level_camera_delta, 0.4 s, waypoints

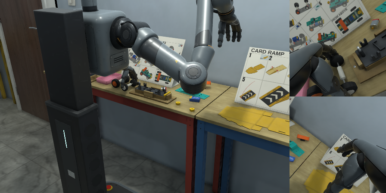R 342 310 1249, 0 100 0, 61 0 79, 96, tips 17 -13 122, 29 106 123, 6 107 125, -18 107 121. L -118 625 1599, 0 100 1, -56 1 -83, 96, tips 15 12 121, 29 -104 122, 6 -103 123, -19 -121 116. Base. Camera 673, -2 41 91, 100 4 0

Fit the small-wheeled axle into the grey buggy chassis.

R500500500 L535444477500499500486t500497501i500502501m500505500r500501499 B500500501
